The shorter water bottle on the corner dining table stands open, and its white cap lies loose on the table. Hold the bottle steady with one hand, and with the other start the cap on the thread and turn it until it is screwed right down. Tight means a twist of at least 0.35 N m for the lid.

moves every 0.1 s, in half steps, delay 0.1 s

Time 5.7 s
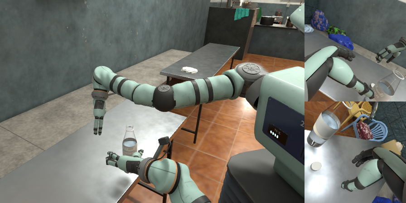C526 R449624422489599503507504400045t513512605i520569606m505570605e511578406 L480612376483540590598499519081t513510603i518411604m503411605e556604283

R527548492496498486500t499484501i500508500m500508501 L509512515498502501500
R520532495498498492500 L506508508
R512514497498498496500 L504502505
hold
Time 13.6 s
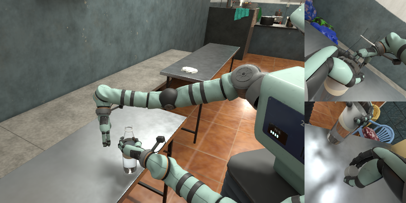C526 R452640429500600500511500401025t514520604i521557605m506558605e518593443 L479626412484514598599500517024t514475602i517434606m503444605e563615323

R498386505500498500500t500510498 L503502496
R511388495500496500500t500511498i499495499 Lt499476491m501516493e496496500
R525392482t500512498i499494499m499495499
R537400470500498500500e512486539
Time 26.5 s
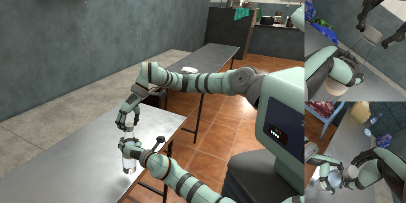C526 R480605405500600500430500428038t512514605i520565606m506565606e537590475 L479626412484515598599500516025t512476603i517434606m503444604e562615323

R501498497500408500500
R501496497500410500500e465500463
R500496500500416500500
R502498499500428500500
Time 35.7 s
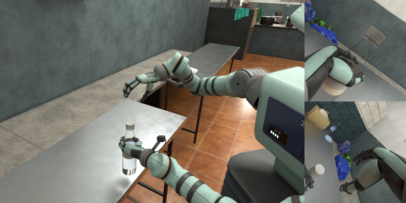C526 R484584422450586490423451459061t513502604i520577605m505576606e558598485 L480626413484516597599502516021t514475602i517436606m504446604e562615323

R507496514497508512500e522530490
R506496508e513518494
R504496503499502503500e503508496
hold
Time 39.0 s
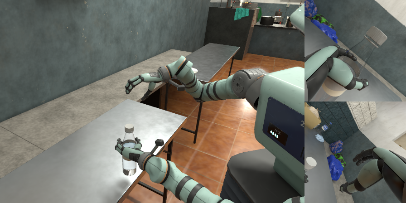C526 R484583425443582490425444464061t513502604i520577605m505576606e562605483 L479627411484508598599497516058t513495604i517421605m504427605e563616323

Lt500507499m499489500
Li500499500
Lt500499501
hold
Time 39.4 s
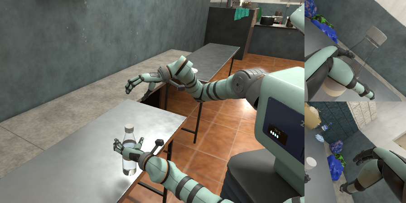C526 R484583425443582490425444464061t513502604i520577605m505576606e562605483 L479626411484508598599497516081t513511603i517411604m503411605e563616323

hold
hold
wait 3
L504494498
hold
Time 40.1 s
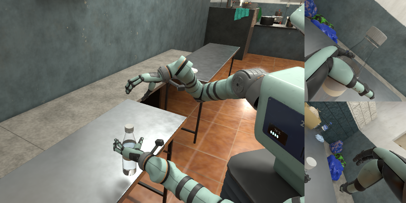C526 R484583425443582490425444464061t513502604i520577605m505576606e562605483 L479626411484508598599497516081t513511603i517410604m503411605e563616323

hold
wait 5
L504496494
L504494485
L507492472
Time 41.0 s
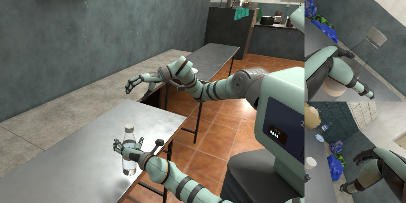C526 R484583425443582490425444464061t513502604i520577605m505576606e562605483 L479626410484508598599497516081t513511603i517410604m503411605e563616322

L509492458498500501500
L511488444496500500500e489498430
L512482428490500498500
L514474421484500499500
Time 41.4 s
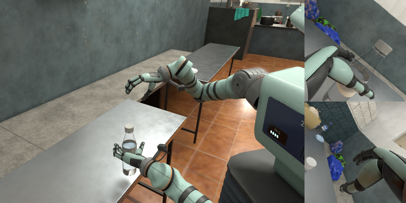C526 R484583425443582490425444464061t513502604i520577605m505576606e562605483 L481625400483511598598498517081t513511603i517410604m503411605e562618311

L516470422477500498500
L515468433475502498500
L510472451477502498500
L506476466479500499500
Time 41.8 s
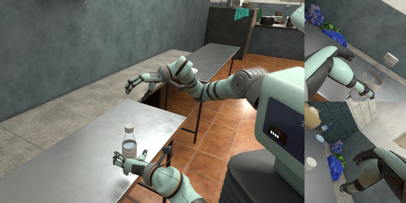C526 R484583424443582490425444464061t513502604i520577605m505576606e563605483 L483619384483528595598499518081t513511603i517410604m503411605e558609289

L505482478486500498500
L505488487490502498500
hold
hold
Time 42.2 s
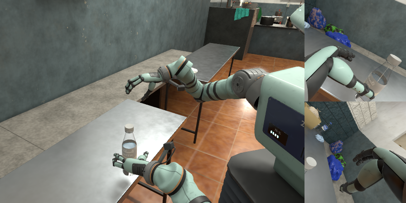C526 R484583425443582490425444464061t513502604i520577605m505576606e563606483 L484617380484537591598499518081t513511603i517410604m503411605e554600282

hold
R504496498
hold
hold
hold
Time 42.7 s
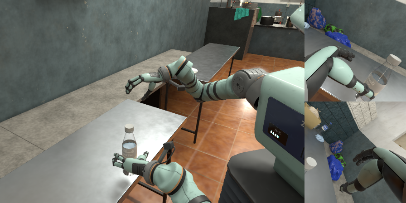C526 R484583424443582490425444464061t513502604i520577605m505576606e563605483 L484617380484537591598499517081t513511603i517410604m503411605e554599282

hold
hold
hold
hold
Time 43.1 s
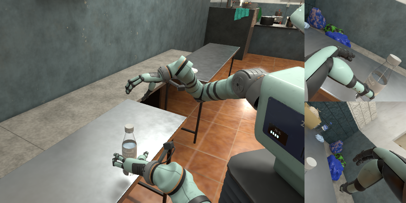C526 R484583424443582490425444464061t513502604i520577605m505576606e563605483 L484617380484537591598499517081t513511603i517410604m503411605e554599282

hold
hold
hold
hold
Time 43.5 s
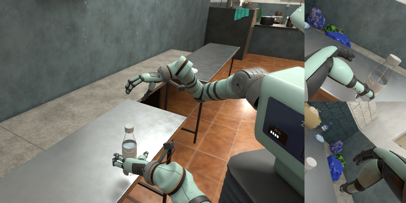C526 R484583424443582490425444464061t513502604i520577605m505576606e563605483 L484617380484537591598499517081t513511603i517410604m503411605e554599282

done
